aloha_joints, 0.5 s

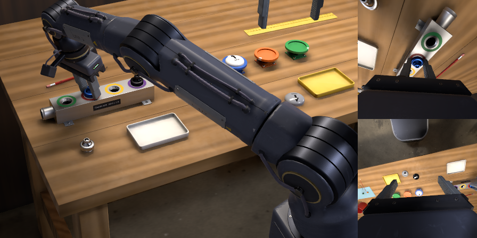R joints -35 40 13 71 -22 85 50, 441 67 290, 0 0 -100, 0 100 0, 110. L joints 30 64 11 32 -13 75 -82, 641 457 56, 14 -22 -97, 84 54 0, 31. Torso joints 523. Camera -518 657 876, 74 -27 -61, -33 -94 2
[0.518, 1.114, 0.184, 0.550, -0.227, 1.304, -1.436, 0.28, -0.605, 0.699, 0.221, 1.233, -0.386, 1.490, 0.877, 1.00, 0.523]

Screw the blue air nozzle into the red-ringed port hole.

[0.517, 1.066, 0.160, 0.652, -0.209, 1.209, -1.277, 0.41, -0.605, 0.700, 0.221, 1.232, -0.386, 1.490, 0.877, 1.00, 0.524]
